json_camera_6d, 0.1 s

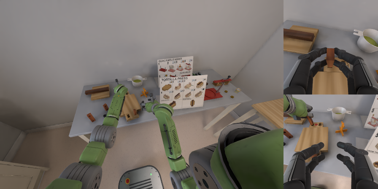R 39 65 717, -30 -11 95, 92 -28 26, 32, tips 18 -24 146, 18 24 146, -18 24 146, -18 -24 147. L -213 -53 897, -28 -11 95, 92 -32 23, 11, tips 18 13 146, 18 -14 146, -18 -15 146, -18 13 146. Base. Camera 752, 0 -68 -74
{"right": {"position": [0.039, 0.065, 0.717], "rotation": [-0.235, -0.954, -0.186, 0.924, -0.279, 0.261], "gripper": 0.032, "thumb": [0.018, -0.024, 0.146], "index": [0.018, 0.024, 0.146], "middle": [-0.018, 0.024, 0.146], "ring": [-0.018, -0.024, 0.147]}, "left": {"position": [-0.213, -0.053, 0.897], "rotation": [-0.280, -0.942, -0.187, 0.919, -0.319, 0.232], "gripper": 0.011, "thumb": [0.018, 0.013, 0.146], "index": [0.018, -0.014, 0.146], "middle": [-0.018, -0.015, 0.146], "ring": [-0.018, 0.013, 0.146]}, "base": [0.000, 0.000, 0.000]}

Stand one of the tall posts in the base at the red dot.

{"right": {"position": [0.038, 0.066, 0.717], "rotation": [-0.236, -0.954, -0.186, 0.924, -0.279, 0.260], "gripper": 0.032, "thumb": [0.018, -0.024, 0.147], "index": [0.018, 0.024, 0.147], "middle": [-0.018, 0.024, 0.147], "ring": [-0.018, -0.024, 0.147]}, "left": {"position": [-0.215, -0.049, 0.899], "rotation": [-0.311, -0.928, -0.206, 0.914, -0.351, 0.202], "gripper": 0.000, "thumb": [0.018, -0.010, 0.134], "index": [0.018, 0.019, 0.127], "middle": [-0.018, 0.017, 0.128], "ring": [-0.018, -0.019, 0.127]}, "base": [0.000, 0.000, 0.000]}
